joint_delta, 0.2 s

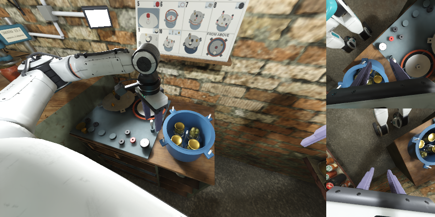R joints 111 60 -93 107 -75 102 -101, 422 -291 289, 0 0 -100, 51 86 0, 50. L joints 85 49 -78 121 93 -99 44, 376 190 196, -2 0 -100, 46 89 -1, 67. Torso joints 316. Base. Head 25 46. Camera 144 34 566, 63 29 -72, 42 -91 0

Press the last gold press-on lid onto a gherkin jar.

R500499500498500501500500 L489618489532495512383500 T498 B500500500
